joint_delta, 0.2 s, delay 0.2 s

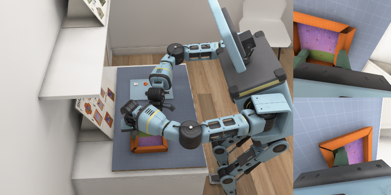R joints 113 9 -97 79 -80 55 -116, 519 105 27, -1 48 -88, -3 88 48, 0. L joints 113 17 -87 55 87 -91 -50, 642 150 48, -3 0 -100, 100 3 -3, 0. Torso joints 406. Base. Camera 571 1129 1279, 0 -72 -70, -100 3 -2

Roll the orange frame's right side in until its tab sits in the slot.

R492493493490496498498500 L490495500487501501493500
